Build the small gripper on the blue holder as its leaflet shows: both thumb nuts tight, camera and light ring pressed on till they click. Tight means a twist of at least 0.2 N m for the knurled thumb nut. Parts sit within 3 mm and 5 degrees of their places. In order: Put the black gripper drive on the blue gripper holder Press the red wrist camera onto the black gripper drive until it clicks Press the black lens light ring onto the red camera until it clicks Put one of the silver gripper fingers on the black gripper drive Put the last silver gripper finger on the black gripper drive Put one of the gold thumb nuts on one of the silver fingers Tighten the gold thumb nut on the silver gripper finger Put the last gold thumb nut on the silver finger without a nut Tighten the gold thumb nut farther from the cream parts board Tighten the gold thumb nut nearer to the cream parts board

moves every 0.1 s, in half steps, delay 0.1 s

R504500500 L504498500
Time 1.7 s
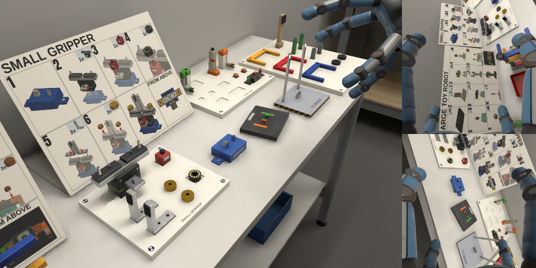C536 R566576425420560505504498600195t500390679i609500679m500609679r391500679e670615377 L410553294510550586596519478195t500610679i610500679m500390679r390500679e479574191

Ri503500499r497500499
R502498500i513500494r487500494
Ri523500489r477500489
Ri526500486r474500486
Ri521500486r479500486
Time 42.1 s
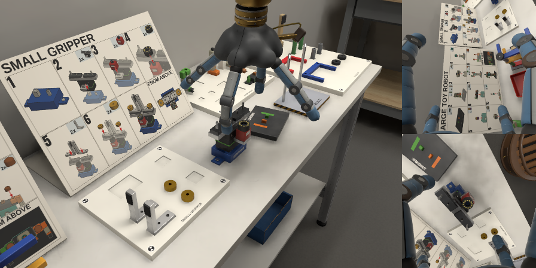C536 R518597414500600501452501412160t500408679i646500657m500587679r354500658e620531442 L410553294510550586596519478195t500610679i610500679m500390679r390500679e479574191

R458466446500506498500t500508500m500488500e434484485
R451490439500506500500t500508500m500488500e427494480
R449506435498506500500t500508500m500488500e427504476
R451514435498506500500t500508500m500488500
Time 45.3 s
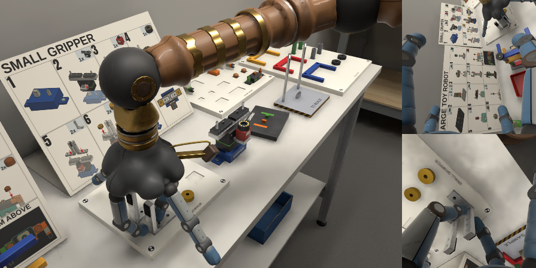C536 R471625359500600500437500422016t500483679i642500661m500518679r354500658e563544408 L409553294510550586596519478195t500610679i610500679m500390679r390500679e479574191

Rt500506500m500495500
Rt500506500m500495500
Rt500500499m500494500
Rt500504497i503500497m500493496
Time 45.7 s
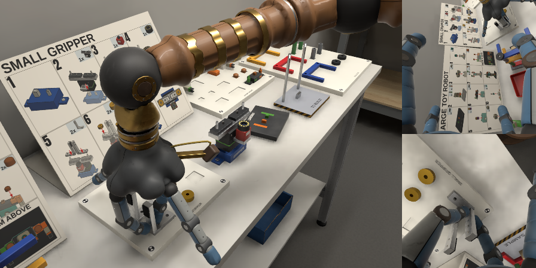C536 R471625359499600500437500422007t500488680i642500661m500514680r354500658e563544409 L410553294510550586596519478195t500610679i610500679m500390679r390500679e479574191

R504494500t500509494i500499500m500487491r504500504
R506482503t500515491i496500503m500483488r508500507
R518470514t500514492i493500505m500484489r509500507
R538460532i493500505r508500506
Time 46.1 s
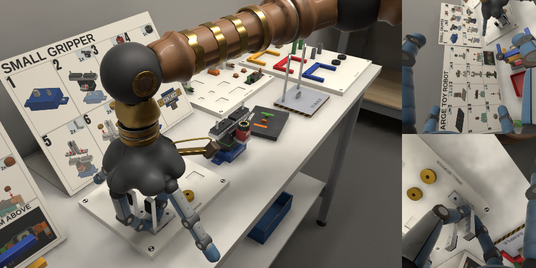C536 R472623359499600500437500422004t500488679i637500665m500512678r359500662e564543409 L409553294510550586596519478195t500610679i610500679m500390679r390500679e479574191

R553454546i496500503m500483490r508500506
R562456555t500512493r508500505e554482550
R567460561i501500499r508500505e560480552
R567462563r507500504e560478548
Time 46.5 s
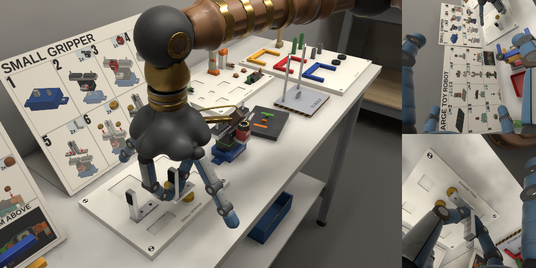C536 R484614370499600500437499422004t500489678i630500671m500513678r370500670e574540419 L410553294510550586596519478195t500610679i610500679m500390679r390500679e479574191

R564462565r508500504e561482544
R560462570e563484539
R555464574r506500503e560480536
R549464579r506500503e558478532
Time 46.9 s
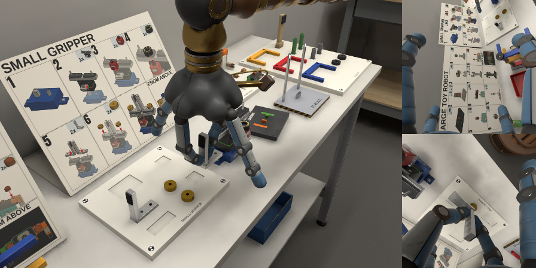C536 R497606385499600500437499422004t500489678i625500674m500513678r379500674e590536430 L409553294510550586596519478195t500610679i610500679m500390679r390500679e479574191

R545464582e557482528
R541464582e551482523
R537466582500500498500e546480519
R534468585e546482517
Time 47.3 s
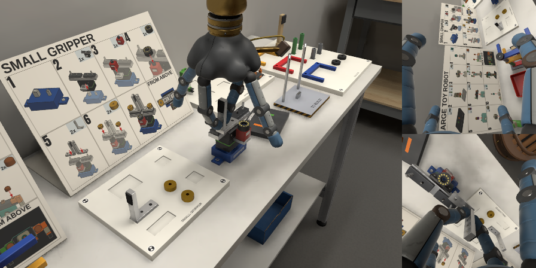C536 R506598403499600500437499422004t500489678i624500674m500513678r384500677e604531437 L410553294510550586596519478195t500610679i610500679m500390679r390500679e479574191

R531476583e540486514
R531490579e533490510
R525502562
R514516533
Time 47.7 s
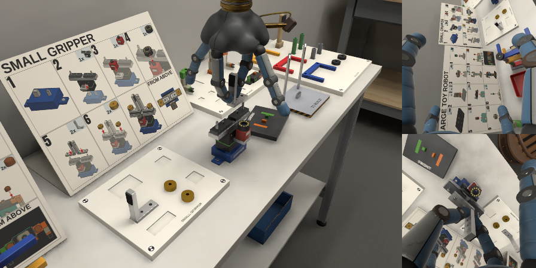C536 R513594421500600500437500422004t500489678i624500674m500513678r384500677e615528441 L410553294510550586596519478195t500610679i610500679m500390679r390500679e479574191

R505520508
R502510500
R502502500
hold
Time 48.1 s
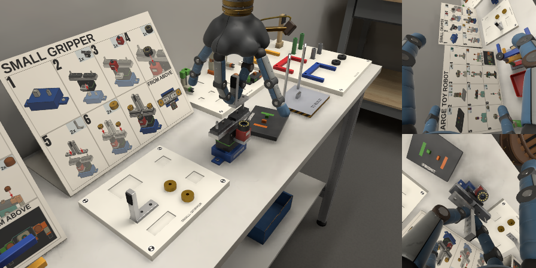C536 R513597424500600500437500422004t500489678i624500674m500513678r384500677e617530441 L409553294510550586596519478195t500610679i610500679m500390679r390500679e479574191

hold
R504504502502500498500
R504510504504500498500
R502508502504500498500
R502504500
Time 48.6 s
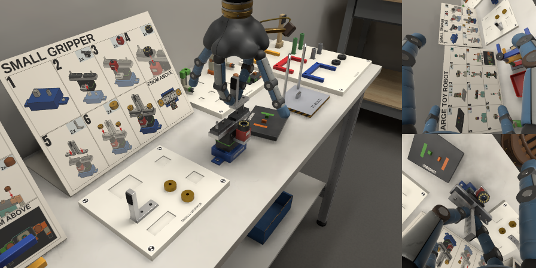C536 R514599424501600501437502422004t500489678i624500674m500513678r384500677e616530441 L410553294510550586596519478195t500610679i610500679m500390679r390500679e479574191

R502502500
hold
R502500500
R502500498
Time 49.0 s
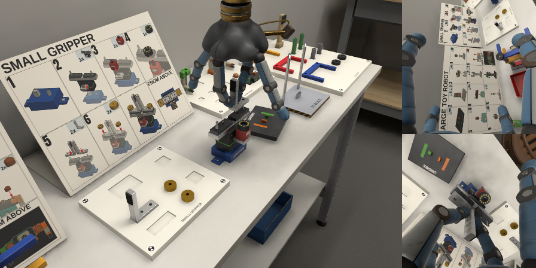C536 R513600424502600502437503422004t500489678i624500674m500513678r384500677e616530441 L410553294510550586596519478195t500610679i610500679m500390679r390500679e479574191

R504500498
R506500499
R504500502
R502500504
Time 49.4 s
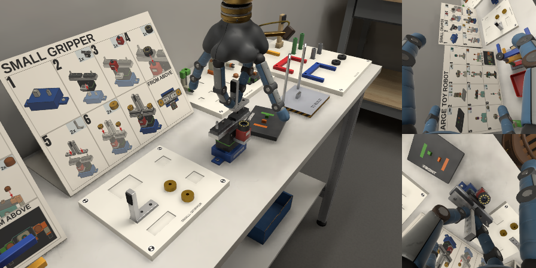C536 R514600424502600502437503422004t500489678i624500674m500513679r384500677e616530441 L409553294510550586596519478195t500610679i610500679m500390679r390500679e479574191

R502504502
R502506498
hold
hold
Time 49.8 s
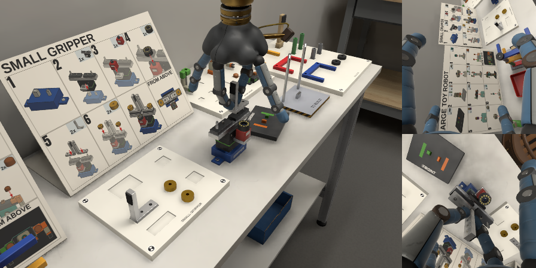C536 R513601424502600502437503422004t500489678i624500674m500513679r384500677e616531441 L410553294510550586596519478195t500610679i610500679m500390679r390500679e479574191

hold
R504502502
R504508502
R504508500
R504508500
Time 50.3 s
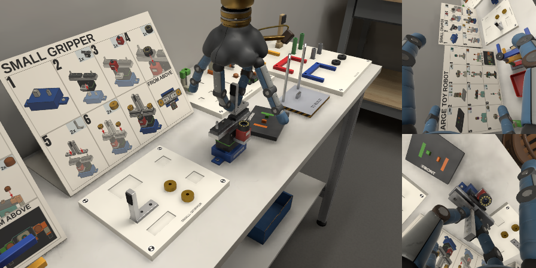C536 R513603424502600502437503422004t500489678i624500674m500513679r384500677e616531441 L410553294510550586596519478195t500610679i610500679m500390679r390500679e479574191

R502506500
R502506500
Rt500511494m500482489r501500500
R504500500
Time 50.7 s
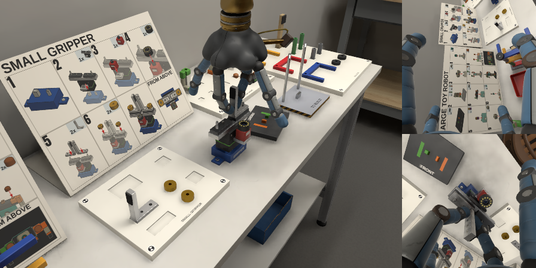C536 R513604424502600502437503422004t500489678i624500674m500513678r384500677e616533440 L410553294510550586596519478195t500610679i610500679m500390679r390500679e479574191

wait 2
Rt500506497i502500499m500491495
R504496500t500500499i501500500m500499500
Rt500499500m500501500
R502498500t500499500m500502500
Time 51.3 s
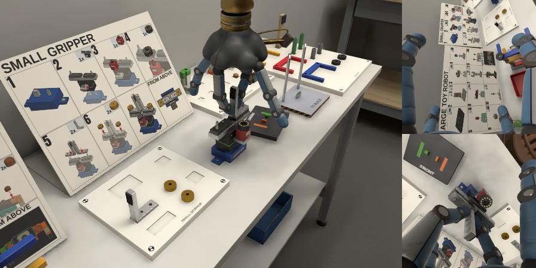C536 R514604424502600502437503422006t500488679i625500674m500513679r385500677e616533440 L410553294510550586596519478195t500610679i610500679m500390679r390500679e479574191

Rt500498499i499500501m500502499
R502496500t500497499i501500499m500502499r498500499
R504484500t500491500i510500493m500508500r486500493e496490500
R504468500i513500491r483500491e492480501
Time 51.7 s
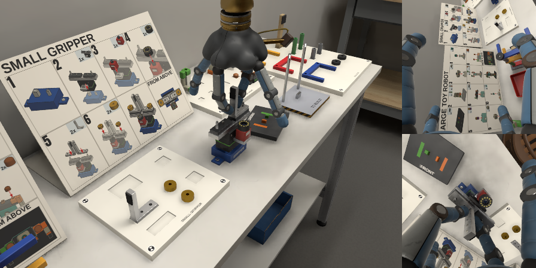C536 R513604424502600502437503422011t500485678i624500674m500516678r384500677e616532440 L410553294510550586596519478195t500610679i610500679m500390679r390500679e479574191

R502440500i514500490r483500490e494466503
R495418492498494500500t500498500i512500490r484500489e488460501
R479414474498480500500i509500493r487500490e467454496
R463430454500464500500i506500495r491500492
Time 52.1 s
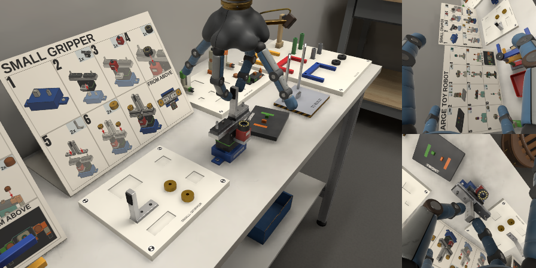C536 R513591423501600502439502421026t500477679i640500663m500523679r364500666e615525441 L410553294510550586596519478195t500610679i610500679m500390679r390500679e479574191

R447468435500450498500r495500496
R436504427498442498500i501500499
R433526423498440500500r499500499e418514467
R437534424498440502500e422514464
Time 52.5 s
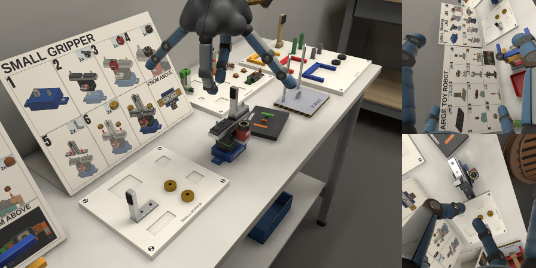C536 R501584410502600501471502404026t500477679i646500658m500523679r354500657e601521437 L409553293510550586596519478195t500610679i610500679m500390679r390500679e479574191

R439536424498440502500r499500499e425516462
R439536422498442502500r495500496e423518456
R435534423498442502500r495500496e424516452
R435534423500442504500r498500498e426518448
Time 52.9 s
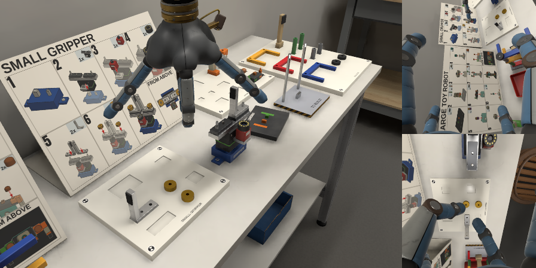C536 R486592393502600501517500401026t500477679i646500658m500523679r356500659e583524428 L410553294510550586596519478195t500610679i610500679m500390679r390500679e479574191

R437536422500442504500e427520444
R438536426498442502500e429516439
R442536430498444502500r498500498e435518439
R449536437500452504500e443518442
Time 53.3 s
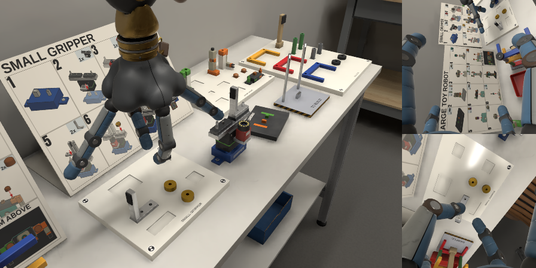C536 R471600376502600500559499419026t500477679i646500658m500523679r356500659e567527416 L409553294510550586596519478195t500610679i610500679m500390679r390500679e479574191

R469534459500470504500e463518460
R488528483500486504500e484516480
R500516498
hold
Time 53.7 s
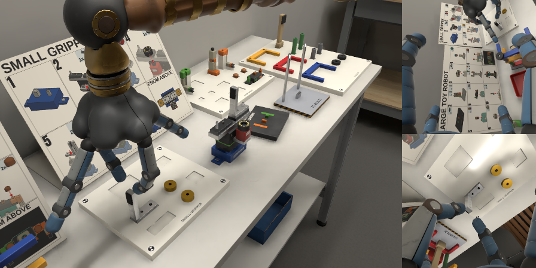C536 R462607366501600500578500437026t500477679i646500658m500523679r356500659e559530407 L409553293510550586596519478195t500610679i610500679m500390679r390500679e479574191

hold
hold
R502498498
hold
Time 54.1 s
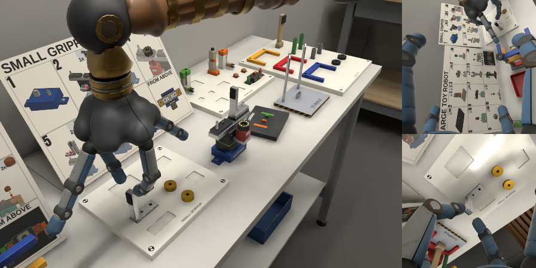C536 R463608366500600500578500437026t500477679i646500658m500523679r356500659e559530408 L410553294510550586596519478195t500610679i610500679m500390679r390500679e479574191

hold
R502498500
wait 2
R504498500
hold
R504500500
R504508500
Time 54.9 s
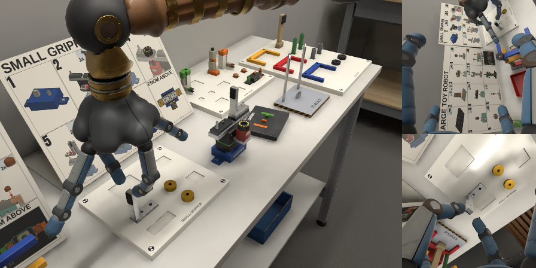C536 R462608366500600500578500437026t500477679i646500658m500523679r356500659e559530407 L409553294510550586596519478195t500610679i610500679m500390679r390500679e479574191

R504518500
R502528500
R502538500
R504546502
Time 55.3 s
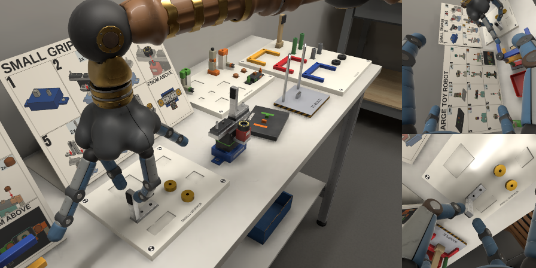C536 R462612366500600500578500437026t500477679i646500658m500523679r356500659e559533407 L410553294510550586596519478195t500610679i610500679m500390679r390500679e479574191

R504546500
R504540500e493516489
R504532500t500505500m500495500r498500498
R502520502
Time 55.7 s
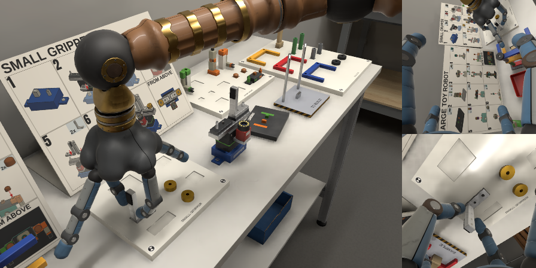C536 R462623366500600500578500437026t500477679i646500658m500523679r356500659e559538405 L409553294510550586596519478195t500610679i610500679m500390679r390500679e479574191

R504510500t500505500m500495500
R504502500t500505500m500494500
Rt500505500m500495500
Rt500503500m500494500
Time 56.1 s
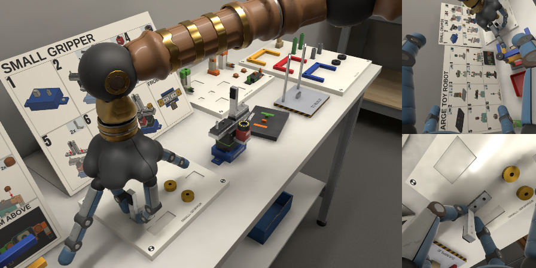C536 R462626366500600500578500437015t500483679i646500658m500518679r357500660e559540405 L410553294510550586596519478195t500610679i610500679m500390679r390500679e479574191

Rt500505497i498500502m500491495r498500498
Rt500511493i493500506m500482489r502500502
Rt500516489m500476483r506500505
Ri492500506m500478485r508500506
